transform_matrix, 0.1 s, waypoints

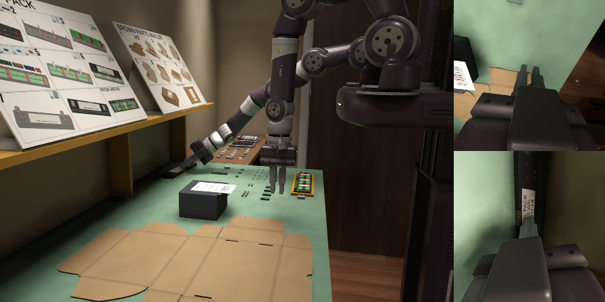R 720 -255 28, 78 20 -59, 57 16 81, 0. L 305 103 77, 0 0 -100, -100 1 0, 13. Base. Camera 225 1053 384, 23 -95 -21, -97 -23 1
right matrix: -0.258 0.571 0.779 0.720 0.966 0.160 0.203 -0.255 -0.008 0.805 -0.593 0.028; gripper: 0.000
left matrix: -0.008 -1.000 -0.003 0.305 -1.000 0.008 0.004 0.103 -0.003 0.003 -1.000 0.077; gripper: 0.013
base: 0.000 0.000 0.000

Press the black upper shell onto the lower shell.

right matrix: -0.258 0.586 0.768 0.711 0.966 0.159 0.203 -0.234 -0.004 0.794 -0.608 0.021
left matrix: 0.006 -1.000 -0.001 0.305 -1.000 -0.006 0.005 0.103 -0.005 0.001 -1.000 0.077
